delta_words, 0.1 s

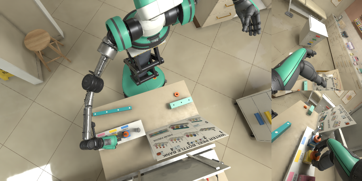R -146 992 -43, 0 100 -1, 100 0 8, 27, tips 15 25 124, 24 68 125, 6 67 125, -10 41 58, -21 40 52. L 522 566 441, 4 34 -94, -88 -44 -19, 96, tips 15 12 123, 21 -106 124, 4 -106 125, -13 -107 122, -28 -104 102. Base. Camera 1110, 0 96 27, 100 0 0

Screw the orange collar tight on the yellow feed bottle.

R left 1 down 2 cw 17 close 15t503526492i498485496m499486495r500500499l500501499 L right 0 B500500500
